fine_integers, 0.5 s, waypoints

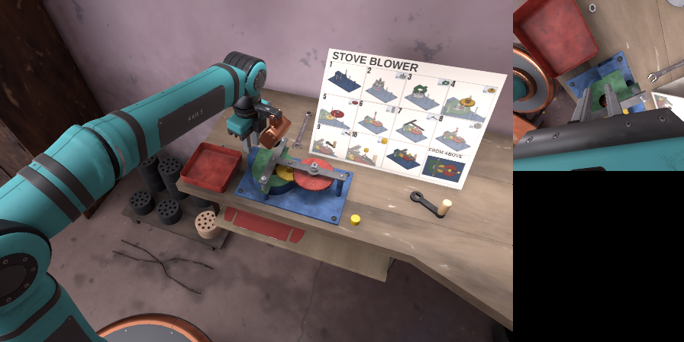R 690 64 916, 0 1 -100, 100 2 0, 24. Camera 235 -382 1583, 45 44 -77, 63 -78 -7
68976,6436,91648,-21953,-22435,-119,2379

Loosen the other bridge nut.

64475,-711,92588,-30257,-8360,-21,2379
